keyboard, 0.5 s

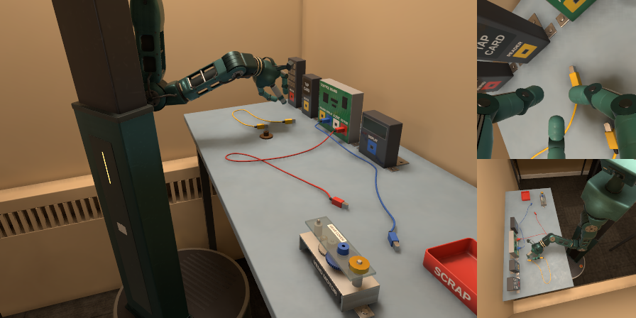R 127 354 1189, 47 80 37, -63 60 -49, 32, tips 0 -24 152, 21 12 152, -21 12 152. Base. Camera 461, -3 44 90, 100 6 0

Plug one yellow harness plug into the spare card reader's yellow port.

> f45
